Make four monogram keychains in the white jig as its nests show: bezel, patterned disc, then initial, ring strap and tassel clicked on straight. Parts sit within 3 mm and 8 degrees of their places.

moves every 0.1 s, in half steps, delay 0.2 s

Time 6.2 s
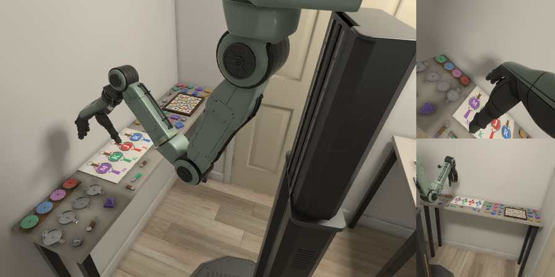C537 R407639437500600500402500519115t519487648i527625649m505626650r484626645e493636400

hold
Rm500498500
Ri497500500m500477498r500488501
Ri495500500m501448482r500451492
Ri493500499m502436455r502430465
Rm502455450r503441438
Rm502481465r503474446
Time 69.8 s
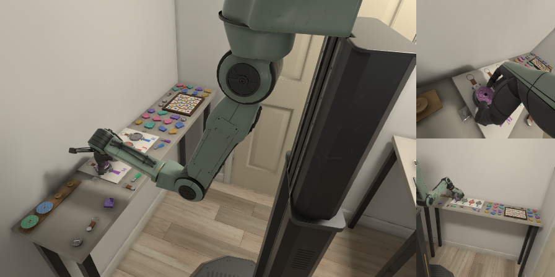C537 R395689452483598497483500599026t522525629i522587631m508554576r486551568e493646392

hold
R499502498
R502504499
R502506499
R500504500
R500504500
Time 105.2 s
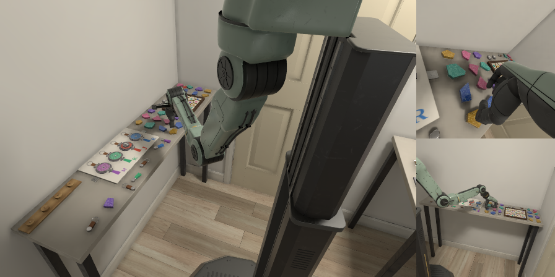C537 R459686535499600505476495597022t522527628i522585631m508552589r487549579e504639424

R561502554504488500500
R544502540503492501500
R528500525500494500500
hold
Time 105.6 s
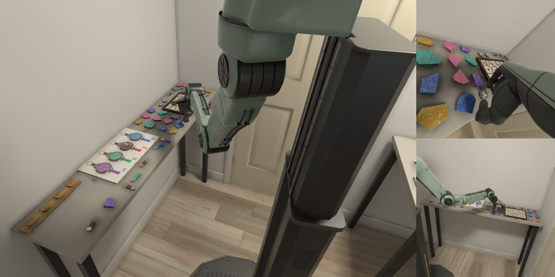C537 R474687548498600506466493594022t522527628i522585631m508552589r487549579e509635433

R503500501502500499500
hold
hold
hold
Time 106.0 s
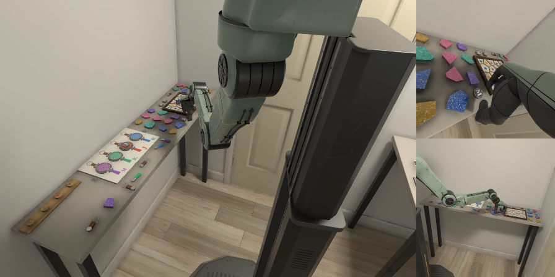C537 R476687550498600507464493593022t522527628i522585631m508552589r487549579e511634436

hold
R495506502
R487512506
R482520508
R482528508
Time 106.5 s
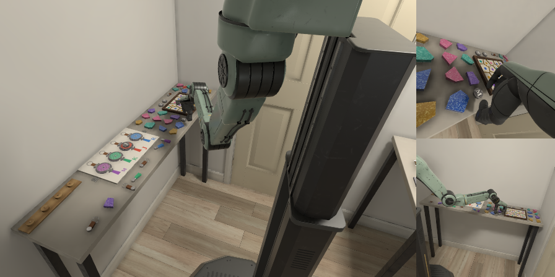C537 R476687551498600507464493593022t522527628i522585631m508552589r487549579e511633436

R487526506
R496520502
R500510500
hold
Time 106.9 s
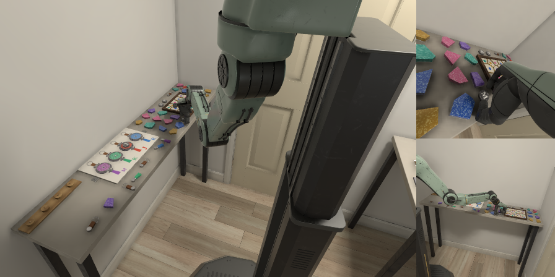C537 R472693552498600506464493593022t522527628i522585631m508552589r487549579e509632438

hold
Rt500501501i500498500
Rt500504501i501494500
Rt500505500
Ri501494500
